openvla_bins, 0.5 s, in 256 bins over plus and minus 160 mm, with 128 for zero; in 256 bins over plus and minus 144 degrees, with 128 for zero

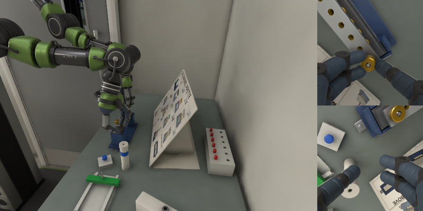R -146 76 655, 9 78 62, 55 -55 62, 24, tips 0 -21 146, 12 20 147, -12 20 146. L -152 -8 852, 5 92 38, -63 -26 73, 10, tips 0 14 145, 12 -14 146, -12 -12 146. Base. Camera 533, 2 -88 -47

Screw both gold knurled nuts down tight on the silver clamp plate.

129 125 134 127 81 103 48 128 128 128 128 128 128 128 128 128 130 128 127 127 176 154 0 128 128 128 128 128 128 128 128 128 128 128 128
